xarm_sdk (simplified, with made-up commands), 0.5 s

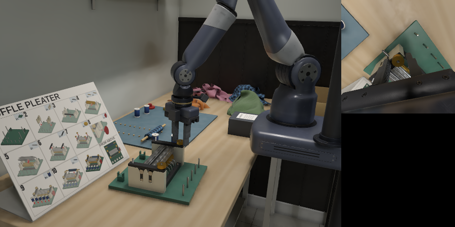R 379 217 104, 0 0 -100, -94 34 0, 37. Base. Camera 5 1119 510, 40 -87 -31, -91 -42 2
arm.set_servo_cartesian([379.3, 217.0, 104.2, -179.8, 0.1, -110.2])
arm.set_gripper_position(289)
base.move(0.0, 0.0, 0.0)

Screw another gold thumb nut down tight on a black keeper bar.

arm.set_servo_cartesian([389.2, 191.0, 137.6, -179.8, 0.0, -106.5])
arm.set_gripper_position(321)
base.move(0.1, -0.1, 0.0)
